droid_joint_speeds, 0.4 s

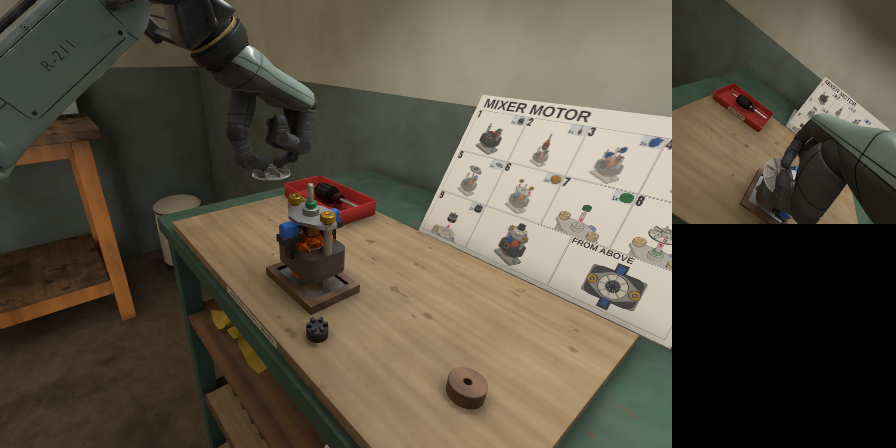R joints -14 13 116 5 -92 -6, 592 166 189, 0 1 -100, 93 37 0, 2, tips 22 39 129, 24 67 132, 8 53 76, -13 50 68. Torso joints 726. Camera 524 -346 350, 27 86 -43, 96 -29 2

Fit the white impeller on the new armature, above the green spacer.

[0.26, 0.19, -0.21, 0.12, 0.00, -0.19, 1.00, 0.000, -0.004, 0.002, 0.000, 0.002, 0.001, 0.000, 0.000, 0.000, 0.000, 0.002, -0.001, 0.000]
